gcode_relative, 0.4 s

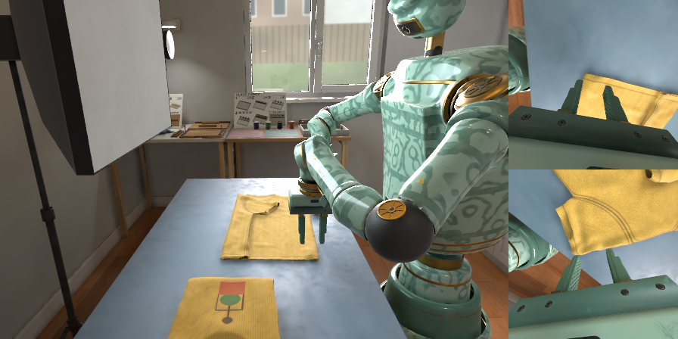R 315 -203 66, 0 0 -100, 86 -52 0, 44. L 385 136 62, 0 0 -100, 100 1 0, 36. Base. Camera 491 846 461, 4 -95 -30, -100 -3 -2

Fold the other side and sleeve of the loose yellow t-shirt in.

T1 G91 G1 X-15.2 Y19.8 Z-16.0 A-0.2 B0.0 C-0.9 S43.9
T2 G91 G1 X-2.8 Y-7.9 Z-15.5
